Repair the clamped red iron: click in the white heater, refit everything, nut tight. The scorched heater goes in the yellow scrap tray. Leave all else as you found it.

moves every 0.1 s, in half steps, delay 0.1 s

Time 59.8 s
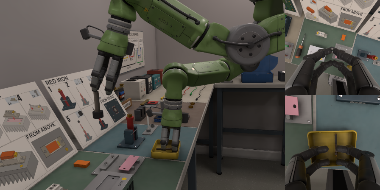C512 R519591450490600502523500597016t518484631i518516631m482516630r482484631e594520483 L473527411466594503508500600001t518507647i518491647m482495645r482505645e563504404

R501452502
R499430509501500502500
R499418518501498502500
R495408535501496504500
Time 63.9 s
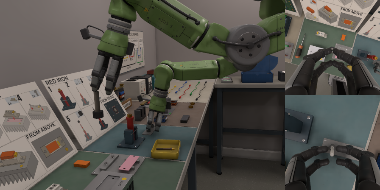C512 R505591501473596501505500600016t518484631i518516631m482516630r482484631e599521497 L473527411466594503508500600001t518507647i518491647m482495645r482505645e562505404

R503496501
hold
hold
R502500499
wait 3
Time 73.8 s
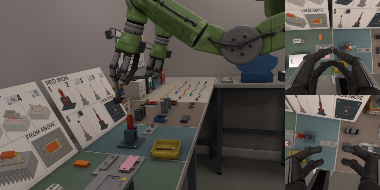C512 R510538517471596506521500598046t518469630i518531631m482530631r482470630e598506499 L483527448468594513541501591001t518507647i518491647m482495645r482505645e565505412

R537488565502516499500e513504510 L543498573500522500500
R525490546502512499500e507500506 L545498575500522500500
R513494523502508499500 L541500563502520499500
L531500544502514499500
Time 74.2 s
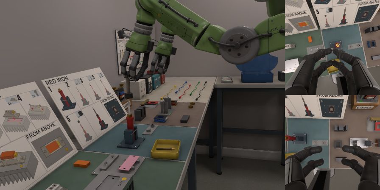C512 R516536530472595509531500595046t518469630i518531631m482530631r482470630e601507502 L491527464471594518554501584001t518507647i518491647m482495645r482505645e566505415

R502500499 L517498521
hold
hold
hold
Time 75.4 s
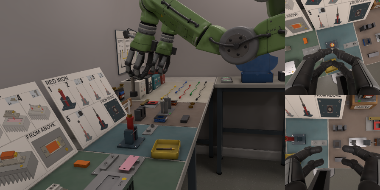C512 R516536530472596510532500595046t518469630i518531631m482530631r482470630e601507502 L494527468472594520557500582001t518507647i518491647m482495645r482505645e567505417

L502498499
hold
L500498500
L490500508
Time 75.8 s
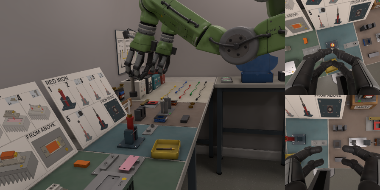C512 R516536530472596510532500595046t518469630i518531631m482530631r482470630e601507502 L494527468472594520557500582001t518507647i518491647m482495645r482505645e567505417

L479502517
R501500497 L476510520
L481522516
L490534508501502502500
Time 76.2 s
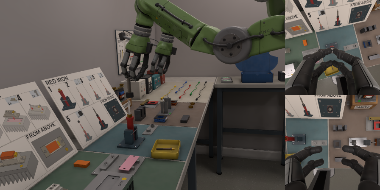C512 R516536530472596510532500595046t518469630i518531631m482530631r482470630e601507502 L489529471472594519557500582001t518507647i518491647m482495645r482505645e563505419

L498538501
L505540496e510516492
L505534496e510510492
L504520499
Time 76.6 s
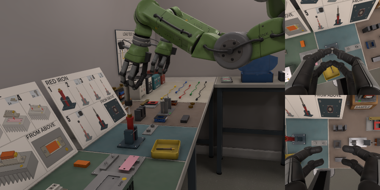C512 R516536530472596510532500595046t518469630i518531631m482530631r482470630e601507502 L489537472472594520558500581001t518507647i518491647m482495645r482505645e564508419

hold
hold
hold
hold
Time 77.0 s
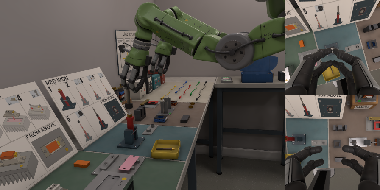C512 R516536530472596510532500595046t518469630i518531631m482530631r482470630e601507502 L489539472472594520558500581001t518507647i518491647m482495645r482505645e565509418

L502504499
L502508499
L502512499
R502498499 L502510499
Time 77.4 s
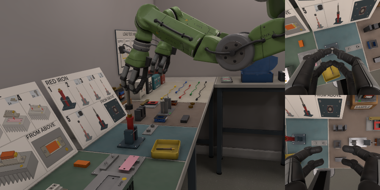C512 R516536530472596510532500595046t518469630i518531631m482530631r482470630e601507502 L489540472472594520558500581001t518507647i518491647m482495645r482505645e565509418

L502508499
L502502499
hold
hold
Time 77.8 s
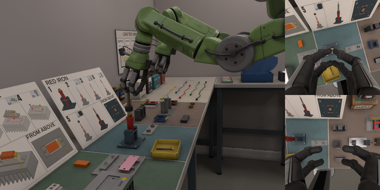C512 R516536530472596510532500595046t518469630i518531631m482530631r482470630e601507502 L488542472472594520558500582001t518507647i518491647m482495645r482505645e565510418

hold
L501500497
L501506497
L501510497
L503510497
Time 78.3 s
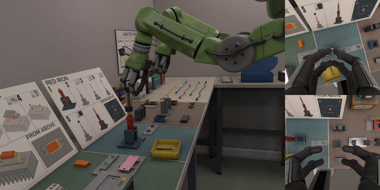C512 R516536530472596510532500595046t518469630i518531631m482530631r482470630e601507502 L488543472472594520558500581001t518507647i518491647m482495645r482505645e565511418

L503508497
L503510497
L501510497
L501510497
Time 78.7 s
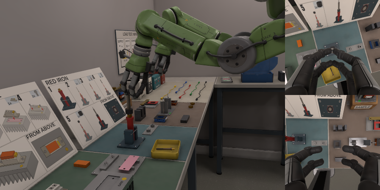C512 R516536530472596510532500595046t518469630i518531631m482530631r482470630e601507502 L488545472472594520558500581001t518507647i518491647m482495645r482505645e566511417

L502510499
L502510499
L502506499
hold
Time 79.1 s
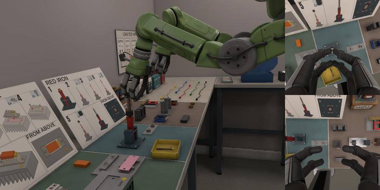C512 R516536530472596510532500595046t518469630i518531631m482530631r482470630e601507502 L488548472472594520558500582001t518507647i518491647m482495645r482505645e566513417

hold
Lt500489494i500517492m500514493r500486493
Lt500496498i500506498m500505498r500495498
L502500499t500501500i500499500m500499500r500501500
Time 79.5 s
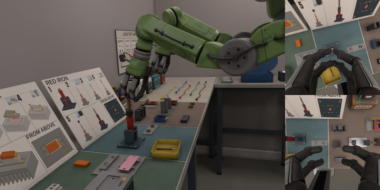C512 R516536530472596510532500595046t518469630i518531631m482530631r482470630e601507502 L488548472472594520558500582001t518507647i518490647m482495645r482505645e566513417

Lt500501500m500499500r500501500
Lt500502500i500498500m500498500r500502500
Lt500502500i500498500m500498500r500502500
Lt500506500i500495500m500495500r500506500
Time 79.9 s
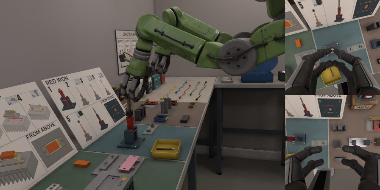C512 R516536530472596510532500595046t518469630i518531631m482530631r482470630e601507502 L488548472472594520558500581005t518510647i518488647m482493646r482508646e566513417

Lt500508499i500492499m500491500r500509500
Lt500507500i500495500
Lm500494501r500506501
L501498497499496498500t500501500
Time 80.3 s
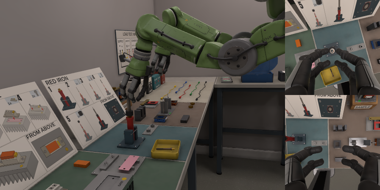C512 R516536530472596510532500595046t518469630i518531631m482530631r482470630e601507502 L488548472472594520558500581019t518517646i518482646m482486646r482515646e566513417

L498498501498482490500m500498501
L493498505495464483500
L487496510493440473500m500499500
L484496513490422465500
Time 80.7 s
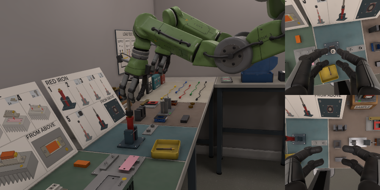C512 R516536530472596510532500595046t518469630i518531631m482530631r482470630e601507502 L488548472476596515547498588020t518518646i518482647m482483647r482518647e563511420

L484496515491412463500
L487498512493406466500
L493502505498402479500
L499504498500400494500
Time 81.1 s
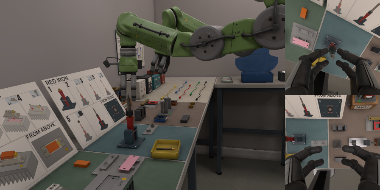C512 R516536530472596510532500595046t518469630i518531631m482530631r482470630e601507502 L484548475499600500479500598020t518518646i518482647m482482647r482518647e547501431

L505508496500398500500
L503508497500396500500
L502510499500396500500
L499510498500396500500
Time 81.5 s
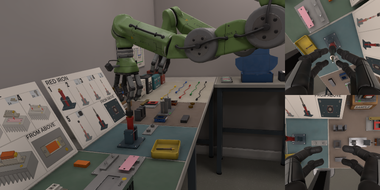C512 R516536530472595510532500595046t518469630i518531631m482530631r482470630e601507502 L485550475500600500419500558020t518518646i518482647m482482647r482518647e546506431

L500510500501396502500
L501512497500396500500
L504510499500398500500
L503508497500396500500
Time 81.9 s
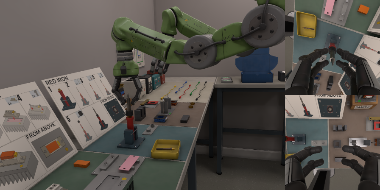C512 R516536530472596510532500595046t518469630i518531631m482530631r482470630e601507502 L484552475500600500400500497020t518518646i518482647m482482647r482518647e546509432

L504510499500396500500
L502510499500396500500
L502510499500398500500
L501508497500396500500
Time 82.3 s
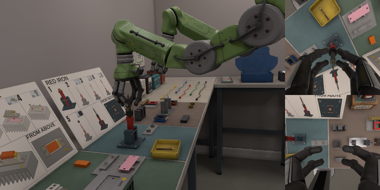C512 R516536530472596510532500595046t518469630i518531631m482530631r482470630e601507502 L485554475500600500428500430020t518518646i518482647m482482647r482518647e545513432

L501510497500396500500
L501510497500396500500
L502510499500396500500
L502508499501396502500
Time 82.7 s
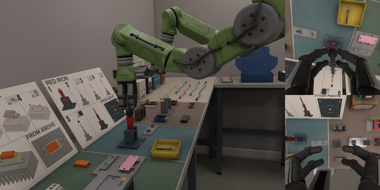C512 R516536530472596510532500595046t518469630i518531631m482530631r482470630e601507502 L485557475500600500494500400020t518518646i518482647m482482647r482518647e545516432

L502508499500398500500
L502508499500398500500
L501508497500406500500
L503508497500420500500
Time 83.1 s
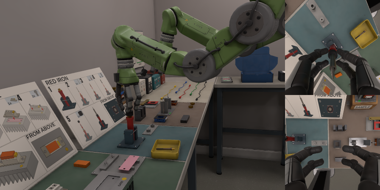C512 R516536530472596510532500595046t518469630i518531631m482530631r482470630e601507502 L484559475500600500563500422020t518518646i518482647m482482647r482518647e545518432

L503512497500444500500
L502516499500466500500
L502510499
L502504499501496502500
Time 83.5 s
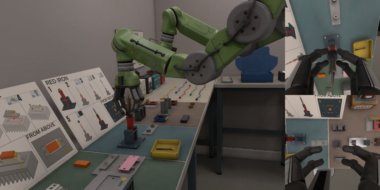C512 R516536530472596510532500595046t518469630i518531631m482530631r482470630e601507502 L484562475500600500590499456020t518518646i518482647m482482647r482518647e545520432

hold
hold
hold
L503498497t500496500i500506500m500505500r500495500
L503496497500502500500
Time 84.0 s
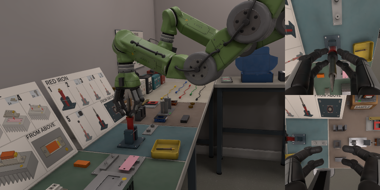C512 R516536530472596510532500595046t518469630i518531631m482530631r482470630e601507502 L484562475500600500590500457020t518518646i518482647m482482647r482518647e546520432

Lt500496501i500506500m500505500r500494500
L501498497500504500500t500496501i500506500m500505500r500494500
L501500497500504500500t500495500i500506500m500505500r500494500
L501498497500508500500t500494500i500506500m500505500r500494500
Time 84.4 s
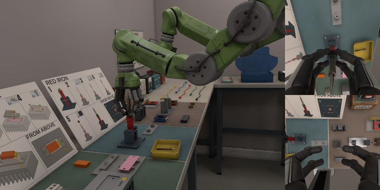C512 R516536530472596510532500595046t518469630i518531631m482530631r482470630e601507502 L485562474500600500590500456009t518513647i518488647m482487647r482512647e546520432

L502498499500526500500t500494500i500506500m500505500r500494500
L502498499500550500500t500499500i500505499m500503500
L502498499500580500500t500497498i500507497m500505498r500494497
L501498497500602500500t500494496i500511494m500509495r500489494
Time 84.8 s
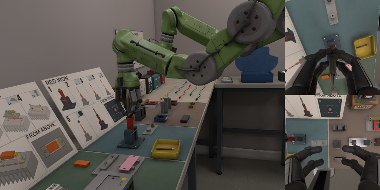C512 R516536530472596510532500595046t518469630i518531631m482530631r482470630e601507502 L484562475500600500580500440001t519508648i518492648m482492647r482508648e545520432

L501498497500612500500i500512494m500510495r500489494
L502498499500616500500t500493497i500512494m500510495r500488494
L504496499500616500500t500493497i500513494m500511495r500488494
L503496497500616500500i500513493r500487493
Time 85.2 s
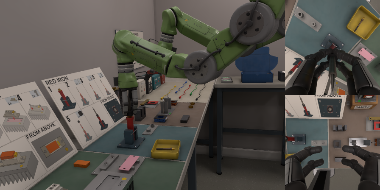C512 R516536530472596510532500595046t518469630i518531631m482530631r482470630e601507502 L484562475500600500516500401000t519507646i518493647m482493646r482507647e546519431

L501496497500616500500t499493496i500514493m500512494r500486493
L502496499500618500500t499493497
L504496499500616500500
L502496499500616500500
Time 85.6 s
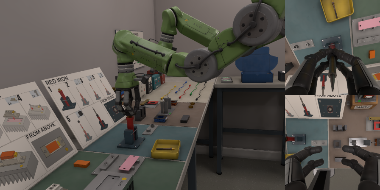C512 R516536530472596510532500595046t518469630i518531631m482530631r482470630e601507502 L484562474500600500438500422000t519506645i518493647m482494646r482506646e546518431

L501496497500616500500
L503496497500616500500m500512495
L503496497500616500500
L504496499500618500500
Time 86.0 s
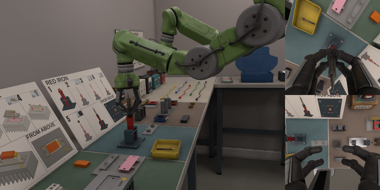C512 R516536530472596510532500595046t518469630i518531631m482530631r482470630e601507502 L484562474500600500400500493000t519506646i518493647m482494646r482506646e546516431

L501496497502618499500
L501498497502616499500
L501496497501616502500
L502496499501616502500
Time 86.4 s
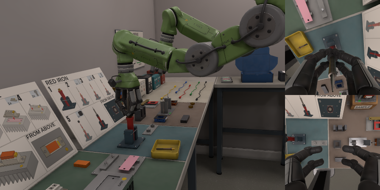C512 R516536530472596510532500595046t518469630i518531631m482530631r482470630e601507502 L484562474501600500427500569000t519506646i518493647m482494646r482506646e546514431

L501498497500616500500
L501498497500616500500
L501496497500616500500
L501496497500616500500
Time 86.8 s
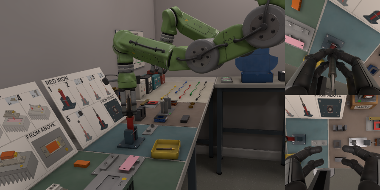C512 R516536530472596510532500595046t518469630i518531631m482530631r482470630e601507502 L484562474500600500502500600000t519506646i518493647m482494646r482506646e547511430

L502498499500618500500
L502498499500610500500
L503496497500570500500
L501496497502528499500
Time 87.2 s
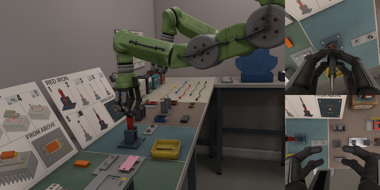C512 R516536530472596510532500595046t518469630i518531631m482530631r482470630e601507502 L484563474500600499574500567000t519506646i518493647m482494646r482507646e547508430

hold
Lt500494498i500512495m500509496r500488495
Lt500494497i500513494m500509495
L504496499500496500500t499498498i500508496m500505497r500493496
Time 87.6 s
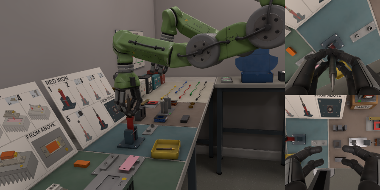C512 R516536530472596510532500595046t518469630i518531631m482530631r482470630e601507502 L484562474500600500582500557000t519506646i518493647m482495646r482507646e547508430

L504498499500490500500t499505500i500498499m500496500r500502499
L502498499500474500500t499510501i500491500m500490501r500509500
L502496499500456500500t499510501i500490500m500489501r500510500
L504498499500428500500t500508501i500490500m500490501r500510500
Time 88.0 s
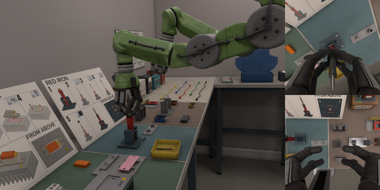C512 R516536530472596510532500595046t518469630i518531631m482530631r482470630e601507502 L484562474500600500577500564003t519510646i518491646m482491646r482509646e547508430

L504500499498402501500t500503500i500496500m500495500r500505500
L501500497498390501500m500499500r500501500
L501498497500388500500t500499500
L501498497500388500500m500501500
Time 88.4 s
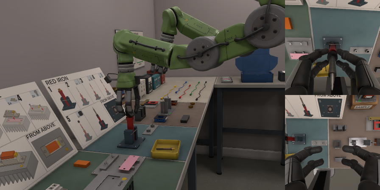C512 R516536530472596510532500595046t518469630i518531631m482530631r482470630e601507502 L484562474500600500514500599018t518517646i518483646m482483647r482518646e547511430

L502498499500386500500
L502500499500386500500
L502500499500388500500
L501498497500388500500
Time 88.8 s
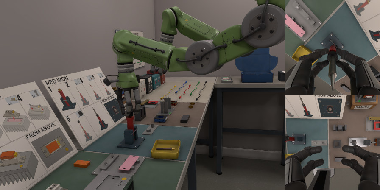C512 R516536530472596510532500595046t518469630i518531631m482530631r482470630e601507502 L484562475500600500446500584017t518516647i518483646m482483646r482517646e547513431

L504498499500386500500
L502498499498386501500
L502500499498388501500
L501498497500388500500
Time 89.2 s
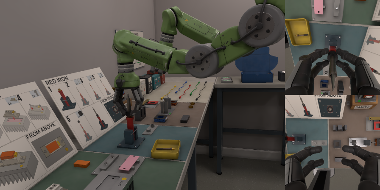C512 R516536530472596510532500595046t518469630i518531631m482530631r482470630e601507502 L484562474500600500402500519017t518516647i518483646m482483646r482517646e546515431

L502498499500388500500
L501498497500386500500
L502498499500386500500
L502498499500386500500
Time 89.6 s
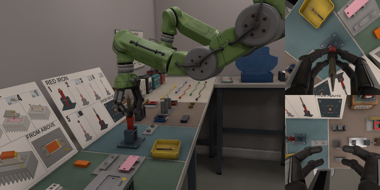C512 R516536530472596510532500595046t518469630i518531631m482530631r482470630e601507502 L484562474500600500418500443017t518516647i518483646m482483646r482517646e546517431

L502500499500388500500
L501498497501388502500
L503498497500388500500
L504498499500388500500
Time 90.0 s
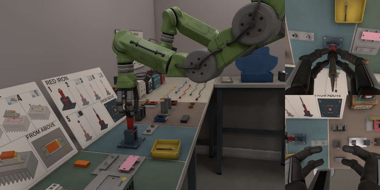C512 R516536530472596510532500595046t518469630i518531631m482530631r482470630e601507502 L484562474500600500485500401017t518516647i518483646m482483646r482517646e546519431

L502498499500386500500
L502500499500386500500
L501498497500388500500
L501498497500388500500
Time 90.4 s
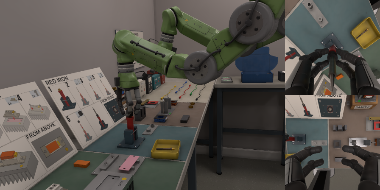C512 R516536530472596510532500595046t518469630i518531631m482530631r482470630e601507502 L484562475500600500561500421017t518516647i518483646m482483646r482517646e545520432

L501498497500394500500
L502498499500432500500
L504498499501472502500
hold
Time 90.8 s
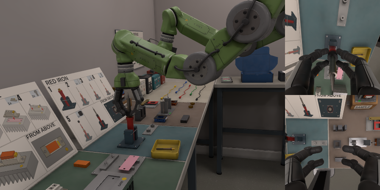C512 R516536530472596510532500595046t518469630i518531631m482530631r482470630e601507502 L484562474500600500597499477017t518516647i518483646m482483646r482517646e545520432

hold
L501498497500502500500t500497500i500502500m500502500r500498500
Lt500495500i500504500m500505500r500496500
L502498499500504500500t500495500i500504500
